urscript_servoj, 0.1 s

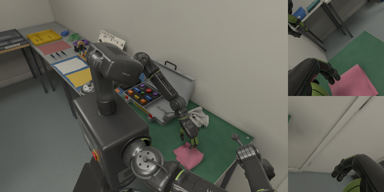R joints 106 72 -122 114 -131 61 -100, 479 -377 151, -1 0 -100, 92 -40 0, 40, tips 15 19 124, 23 75 125, 7 75 125, -10 40 66, -21 39 59. L joints 97 16 -121 101 97 -24 -8, 396 -65 107, 1 0 -100, -6 100 0, 46, tips 15 -16 124, 24 -77 125, 6 -77 125, -10 -40 66, -21 -39 59. Torso joints 457. Base. Camera -142 -480 937, 43 66 -62, 83 -56 -2
servoj([1.8554, 1.2560, -2.1379, 1.9925, -2.2834, 1.0692, -1.7382]) # right
rq_move(147) # right
set_thumb([0.015, 0.019, 0.124]) # right
set_index([0.023, 0.075, 0.125]) # right
set_middle([0.007, 0.075, 0.125]) # right
set_ring([-0.010, 0.040, 0.066]) # right
set_little([-0.021, 0.039, 0.059]) # right
servoj([1.7016, 0.2862, -2.1064, 1.7685, 1.6947, -0.4147, -0.1425]) # left
rq_move(132) # left
set_thumb([0.015, -0.016, 0.124]) # left
set_index([0.024, -0.077, 0.125]) # left
set_middle([0.006, -0.077, 0.125]) # left
set_ring([-0.010, -0.040, 0.066]) # left
set_little([-0.021, -0.039, 0.059]) # left
set_torso([0.457])
set_base([0.000, 0.000, 0.0000])

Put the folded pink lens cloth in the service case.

servoj([1.8575, 1.2564, -2.1372, 1.9935, -2.2812, 1.0712, -1.7398]) # right
set_ring([-0.010, 0.040, 0.067]) # right
servoj([1.6557, 0.2124, -2.0995, 1.6928, 1.6856, -0.4108, -0.1382]) # left
set_index([0.024, -0.078, 0.125]) # left
set_little([-0.021, -0.039, 0.060]) # left
set_torso([0.456])
